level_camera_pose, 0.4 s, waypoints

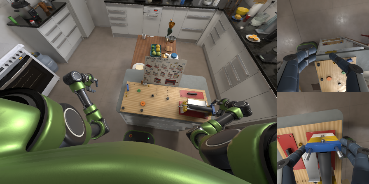R 661 786 248, -1 100 0, -17 0 -98, 86, tips 0 -51 145, 12 52 146, -12 52 146. L -367 673 398, 0 100 0, 36 0 93, 33, tips 0 25 145, 12 -25 146, -12 -25 146. Base. Head 8 62. Camera 1825, 0 88 47, 100 0 0
R665696312499600500483500402086t500500500i500500500m500500500 L408668349500600500536500593033t500500500i500500500m500500500 B500500500 E500500

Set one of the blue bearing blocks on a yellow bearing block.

R662691312499600500483500402097t500493500i500506500m500506500 L428682359500600500566500575034t500501501i500500501 E501500
